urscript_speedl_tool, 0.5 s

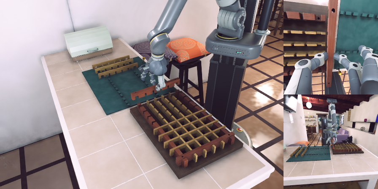R 35 670 1020, -6 99 12, -44 -13 89, 12, tips 0 -20 175, 30 94 176, 0 15 178, -30 95 177. Base. Camera 794, -4 58 81, 100 6 0

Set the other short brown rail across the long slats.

speedl(in_tool([-0.010, -0.074, 0.019, 0.01, 0.00, 0.00]), a=5)
rq_move(255)
set_thumb([0.000, 0.000, 0.000])
set_index([0.000, 0.000, 0.000])
set_middle([0.000, 0.000, 0.000])
set_ring([0.000, 0.000, 0.000])
set_base([0.000, 0.000, 0.000])
